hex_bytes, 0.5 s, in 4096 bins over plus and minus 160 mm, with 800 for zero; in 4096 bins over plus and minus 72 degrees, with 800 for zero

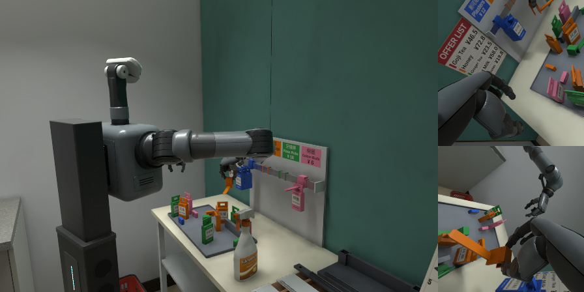R 43 413 1397, 9 92 37, -89 -9 44, 15, tips 16 25 123, 25 67 125, 6 45 64, -13 42 57. L -243 435 1629, 0 98 17, -100 1 -6, 28, tips 17 -16 124, 26 -76 125, 6 -44 75, -13 -40 66. Base. Camera 667, 0 18 98, 100 2 0

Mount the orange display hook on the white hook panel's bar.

3ED3F750893E7B7AFBFFD800800800800800800800800800800800800800800800800800800B54800800800800800800800800800800800800800800800
